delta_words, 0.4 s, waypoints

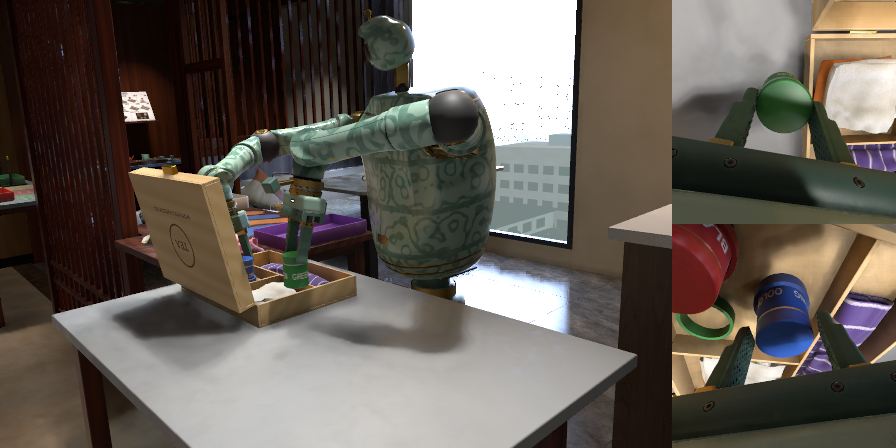R -254 374 1361, 27 96 -11, 38 0 93, 62. L -94 289 1087, -20 97 -11, -45 0 89, 50. Base. Camera 437, -1 21 98, 100 5 0

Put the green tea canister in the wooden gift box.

R up 11 L left 3 away 3 tipaway 0 close 10 B500500500
